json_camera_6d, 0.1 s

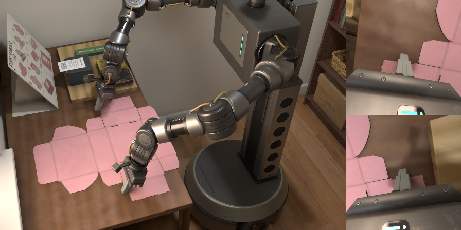R -325 -31 1923, -37 75 54, -33 -65 68, 0. L -172 270 1607, -37 76 54, -33 -65 69, 0. Base. Camera 2096, 2 -73 -69
{"right": {"position": [-0.325, -0.031, 1.923], "rotation": [-0.868, -0.076, -0.490, -0.329, -0.652, 0.683], "gripper": 0.000}, "left": {"position": [-0.172, 0.270, 1.607], "rotation": [-0.869, -0.074, -0.489, -0.330, -0.649, 0.686], "gripper": 0.000}, "base": [0.000, 0.000, 0.000]}

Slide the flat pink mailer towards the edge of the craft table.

{"right": {"position": [-0.291, -0.038, 1.934], "rotation": [-0.868, -0.072, -0.491, -0.332, -0.650, 0.683], "gripper": 0.000}, "left": {"position": [-0.138, 0.264, 1.618], "rotation": [-0.869, -0.074, -0.489, -0.330, -0.649, 0.686], "gripper": 0.000}, "base": [0.000, 0.000, 0.000]}
